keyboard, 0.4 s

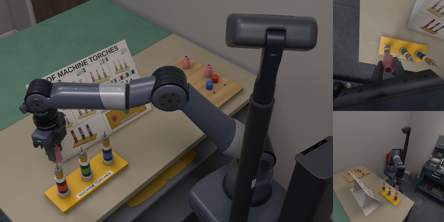R -332 933 839, -1 100 1, 26 -1 97, 31. Base. Camera 1147, 0 67 74, 100 0 0

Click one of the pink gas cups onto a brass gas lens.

> a3 f25 s5 x30
